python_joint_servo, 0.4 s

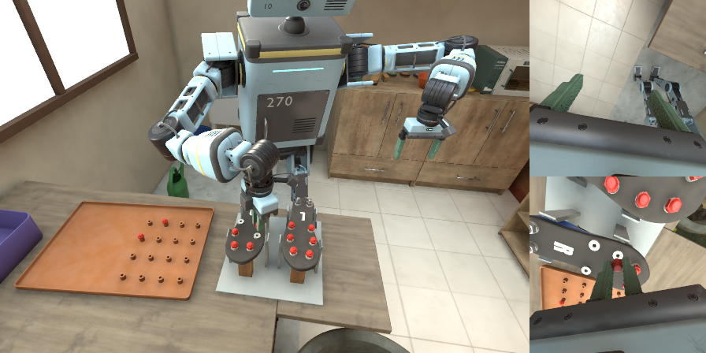R joints 83 34 -66 89 72 -103 -57, 518 -208 190, -2 -1 -100, 96 28 -2, 16. L joints 131 68 -118 122 97 -83 40, 377 330 248, 0 1 -100, -20 -98 0, 100. Torso joints 494. Base. Camera 1040 -307 768, -77 17 -62, 20 98 1
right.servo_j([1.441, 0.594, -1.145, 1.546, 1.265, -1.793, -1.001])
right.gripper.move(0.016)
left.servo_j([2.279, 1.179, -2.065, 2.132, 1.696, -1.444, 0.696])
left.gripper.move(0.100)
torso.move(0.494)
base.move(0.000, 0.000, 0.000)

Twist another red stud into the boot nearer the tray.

right.servo_j([1.414, 0.599, -1.153, 1.538, 1.245, -1.763, -1.012])
right.gripper.move(0.000)
